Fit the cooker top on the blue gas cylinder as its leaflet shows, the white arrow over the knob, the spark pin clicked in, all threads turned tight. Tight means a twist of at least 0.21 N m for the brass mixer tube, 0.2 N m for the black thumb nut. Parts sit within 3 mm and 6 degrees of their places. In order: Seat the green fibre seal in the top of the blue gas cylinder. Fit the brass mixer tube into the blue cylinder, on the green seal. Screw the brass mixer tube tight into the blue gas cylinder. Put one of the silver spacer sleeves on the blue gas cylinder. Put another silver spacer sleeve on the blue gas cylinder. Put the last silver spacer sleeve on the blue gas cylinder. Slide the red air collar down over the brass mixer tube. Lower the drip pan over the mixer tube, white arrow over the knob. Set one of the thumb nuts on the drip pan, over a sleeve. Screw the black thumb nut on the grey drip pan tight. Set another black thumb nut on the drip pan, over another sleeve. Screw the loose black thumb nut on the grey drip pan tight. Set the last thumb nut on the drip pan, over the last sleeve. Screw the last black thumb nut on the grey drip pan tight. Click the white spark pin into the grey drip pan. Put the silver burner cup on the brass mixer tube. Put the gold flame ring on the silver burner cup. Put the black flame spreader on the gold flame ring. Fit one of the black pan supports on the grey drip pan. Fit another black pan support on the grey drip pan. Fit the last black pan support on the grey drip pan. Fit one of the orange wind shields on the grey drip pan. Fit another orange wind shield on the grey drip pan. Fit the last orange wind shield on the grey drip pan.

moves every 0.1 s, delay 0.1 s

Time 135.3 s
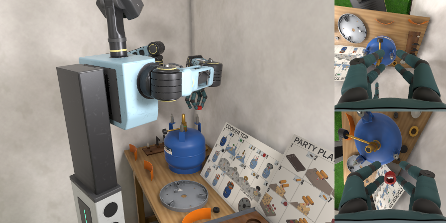C518 R529604595500600500574500567038t519473631i519527631m481520630r481480630e537548519 L482584597499600499455500589023t519519631i519481631m481481631r481519631e412550618

B493496517
B493496516
B494497515
B494497514
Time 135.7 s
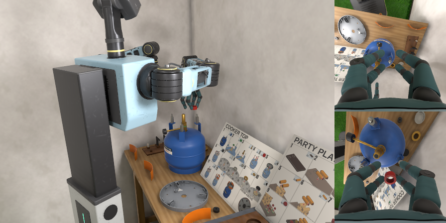C518 R524604596500600500571500570038t519473631i519527631m481520630r481480630e535548520 L477584596499600499451500587023t519519631i519481631m481481631r481519631e406550615

B495498512
B496498510
B497498508
B497499506
